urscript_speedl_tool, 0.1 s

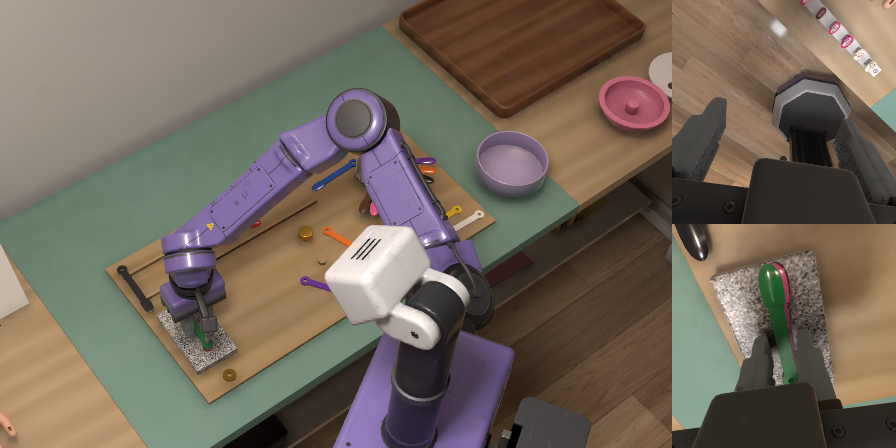R -167 1611 993, 0 100 0, 84 0 54, 23. L -394 1329 545, 0 100 0, 37 0 93, 94. Base. Camera 1655, 3 80 60, 100 -4 0

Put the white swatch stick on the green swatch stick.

speedl(in_tool([0.001, 0.000, -0.026, 0.00, 0.00, 0.00]), a=5) # right
rq_move(193) # right
speedl(in_tool([0.000, 0.000, 0.000, 0.00, 0.00, 0.00]), a=5) # left
rq_move(0) # left
set_base([0.000, 0.000, 0.00])
